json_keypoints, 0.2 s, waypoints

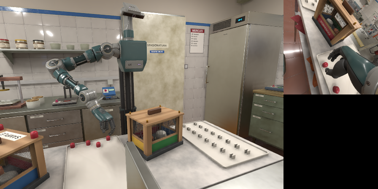R 383 -230 54, 0 0 -100, 71 70 0, 31, tips 15 24 124, 24 70 126, 6 70 126, -10 40 66, -22 39 59. Base. Camera 1166 -285 406, -93 31 -19, 32 95 -2
{"arm": {"points": [383.3, -229.6, 173.5, 364.8, -248.0, 53.6, 401.4, -211.8, 53.5], "thumb": [14.8, 23.6, 124.2], "index": [23.8, 70.0, 125.7], "middle": [6.1, 70.2, 125.7], "ring": [-9.8, 40.1, 65.9], "little": [-21.6, 39.4, 59.3]}, "base": [0.0, 0.0, 0.000]}

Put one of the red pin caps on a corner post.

{"arm": {"points": [383.8, -228.1, 164.0, 365.3, -246.6, 44.1, 401.8, -210.0, 43.9], "thumb": [14.5, 23.4, 124.2], "index": [23.8, 70.1, 125.7], "middle": [6.0, 70.2, 125.7], "ring": [-9.8, 40.4, 65.3], "little": [-21.5, 38.8, 59.5]}, "base": [0.0, -0.1, 0.000]}
